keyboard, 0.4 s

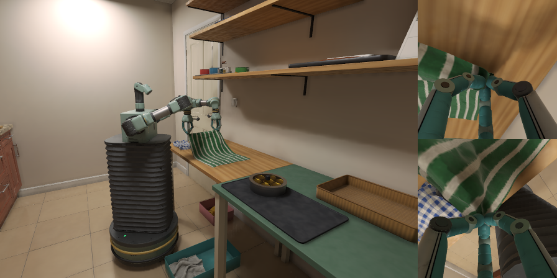R -170 369 1728, 0 100 0, -69 0 -72, 3, tips 0 -13 142, 7 -1 145, -8 -2 145. L 75 369 1871, 10 99 1, 23 -3 97, 3, tips 0 6 146, 10 -6 141, -7 -8 146. Base. Camera 546, 0 24 97, 100 -1 0

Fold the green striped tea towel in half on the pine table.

R> a19 r26 w27 z14 L> a19 r26 w27 i1 l2 z13
